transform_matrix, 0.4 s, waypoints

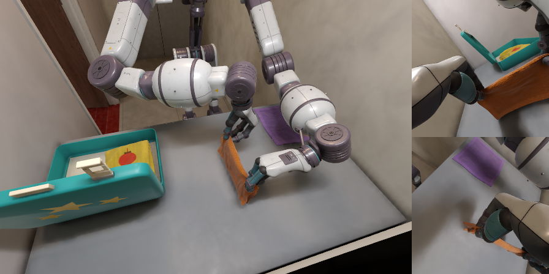R 630 -64 146, -1 -44 -90, 6 89 -44, 0, tips 20 43 153, 27 64 155, 6 63 153. L 831 -76 147, 0 -44 -90, -2 90 -44, 0, tips 19 -44 154, 25 -65 155, 6 -65 154. Base. Camera 1044 -305 690, -61 21 -76, 31 95 2
right matrix: -0.998 0.056 -0.006 0.630 0.053 0.894 -0.444 -0.064 -0.020 -0.444 -0.896 0.146; gripper: 0.000; thumb: 0.020 0.043 0.153; index: 0.027 0.064 0.155; middle: 0.006 0.063 0.153
left matrix: -1.000 -0.025 -0.002 0.831 -0.021 0.899 -0.438 -0.076 0.013 -0.438 -0.899 0.147; gripper: 0.000; thumb: 0.019 -0.044 0.154; index: 0.025 -0.065 0.155; middle: 0.006 -0.065 0.154
base: 0.000 0.000 0.000

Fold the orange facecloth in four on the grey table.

right matrix: -0.998 0.058 -0.004 0.630 0.053 0.881 -0.469 -0.062 -0.023 -0.469 -0.883 0.149; thumb: 0.024 0.069 0.143; index: 0.029 0.046 0.147; middle: 0.006 0.057 0.151
left matrix: -1.000 -0.028 -0.008 0.831 -0.022 0.886 -0.463 -0.074 0.020 -0.463 -0.886 0.148; thumb: 0.025 -0.073 0.143; index: 0.029 -0.044 0.147; middle: 0.007 -0.056 0.150
